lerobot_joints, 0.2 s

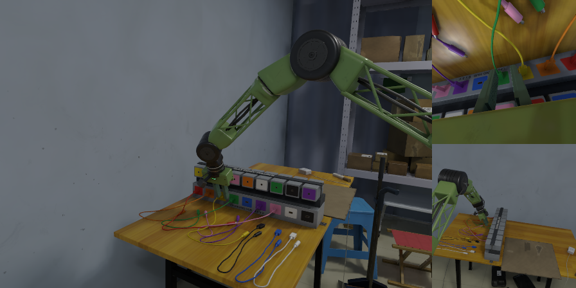R joints 5 55 79 -32 48 107, 1010 -176 60, 0 -40 -92, 100 0 0, 26. Torso joints 574. Base. Camera 457 751 472, 53 -83 -18, -84 -54 1
{"j1.pos": 4.8, "j2.pos": 54.5, "j3.pos": 79.4, "j4.pos": -32.1, "j5.pos": 48.5, "j6.pos": 107.3, "grip.pos": 25, "t1.pos": 574.2, "forward.pos": 0.0, "left.pos": 0.0, "turn_left.pos": 0.0}

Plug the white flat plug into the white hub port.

{"j1.pos": 4.6, "j2.pos": 51.4, "j3.pos": 87.8, "j4.pos": -34.7, "j5.pos": 44.5, "j6.pos": 111.4, "grip.pos": 25, "t1.pos": 574.2, "forward.pos": -0.1, "left.pos": 0.0, "turn_left.pos": 0.0}
